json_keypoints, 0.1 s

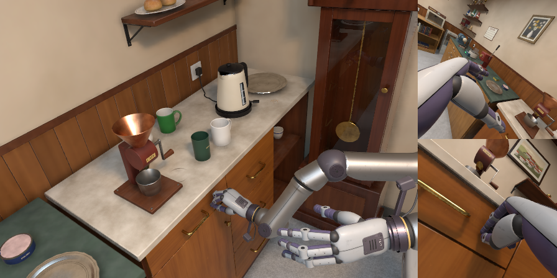R 764 -31 760, 82 -15 -55, 54 -9 83, 0, tips 15 43 136, 23 54 137, 6 54 137, -11 29 78. L 379 260 1127, 91 -27 -32, -33 -93 -16, 106, tips 17 12 136, 28 -115 137, 6 -116 138, -18 -116 134. Camera 294 727 1659, 43 -71 -56, -89 -45 -11
{"right": {"points": [665.0, -13.4, 826.0, 758.2, -30.2, 751.6, 769.1, -32.0, 768.3], "thumb": [15.4, 43.1, 135.9], "index": [22.7, 54.4, 137.0], "middle": [5.5, 53.7, 137.0], "ring": [-10.9, 28.7, 78.0]}, "left": {"points": [269.8, 291.7, 1165.0, 358.5, 201.4, 1116.7, 399.7, 318.3, 1137.4], "thumb": [16.6, 12.1, 135.7], "index": [28.4, -114.9, 137.3], "middle": [5.5, -115.6, 137.8], "ring": [-17.6, -116.0, 133.8]}}

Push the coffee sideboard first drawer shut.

{"right": {"points": [644.9, -9.9, 832.4, 737.6, -26.6, 757.3, 749.4, -28.5, 775.5], "thumb": [15.4, 37.1, 135.9], "index": [23.7, 65.9, 139.0], "middle": [5.5, 62.2, 138.0], "ring": [-10.9, 29.2, 81.0]}, "left": {"points": [269.8, 291.7, 1165.0, 358.6, 201.5, 1116.7, 399.7, 318.3, 1137.3]}}
